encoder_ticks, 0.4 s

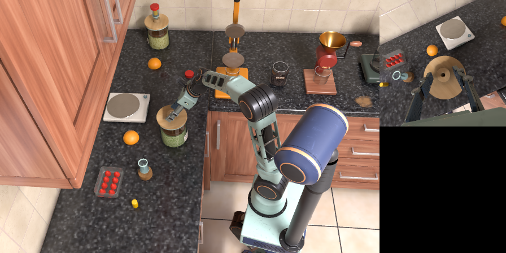R joints 12 11 -30 113 -135 -40 -73, 497 -255 191, 54 2 -84, 3 -100 0, 62. Torso joints 378. Base. Camera 66 735 1445, 21 -58 -78, -96 -29 -4
2190,2179,1705,3337,514,1591,1213,62,378,0,0,2048

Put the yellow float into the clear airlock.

2153,2127,1694,3297,420,1538,1314,49,378,0,0,2048
